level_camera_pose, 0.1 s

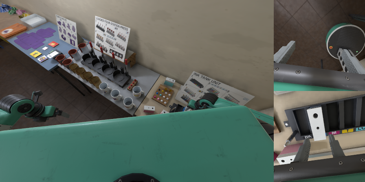R 409 692 209, -1 100 0, 84 1 -55, 44. L -481 557 132, 0 100 0, 99 0 11, 110. Base. Head -6 61. Camera 828, 0 87 49, 100 0 0
R602673302499600500584501445044 L380639283500600500599500511110 B500500500 E500500

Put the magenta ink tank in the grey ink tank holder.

R602669302499600499584501445044
